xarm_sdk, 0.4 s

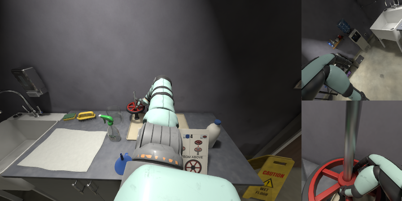R 260 -789 153, 61 10 -78, 16 -99 0, 23, tips 13 15 105, 12 63 105, 6 38 53. L 350 434 658, 0 0 -100, -100 0 0, 81, tips 13 10 103, 18 -89 104, 3 -90 105. Base. Head -80 33. Camera 6 -90 699, 14 -82 -55, -99 -17 0
right.set_servo_cartesian([259.8, -789.4, 153.2, -180.0, -38.3, 9.1])
right.set_gripper_position(243)
right.move_thumb(12.9, 14.6, 104.5)
right.move_index(12.5, 62.5, 105.4)
right.move_middle(5.5, 38.0, 52.7)
left.set_servo_cartesian([350.5, 434.2, 657.9, -179.8, 0.1, -90.1])
left.set_gripper_position(850)
left.move_thumb(12.7, 10.3, 103.3)
left.move_index(17.8, -89.0, 104.3)
left.move_middle(3.5, -89.5, 105.2)
base.move(0.0, 0.0, 0.0)
head.move(-80.2, 33.4)

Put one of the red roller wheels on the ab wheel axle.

right.set_servo_cartesian([260.1, -789.7, 146.2, -180.3, -38.4, 9.2])
right.set_gripper_position(247)
right.move_thumb(12.8, 13.4, 104.5)
right.move_index(12.3, 63.8, 105.5)
right.move_middle(5.5, 37.5, 52.8)
left.set_servo_cartesian([350.2, 434.8, 657.8, -179.8, 0.1, -90.1])
base.move(0.0, 0.2, 0.0)
head.move(-80.1, 33.4)
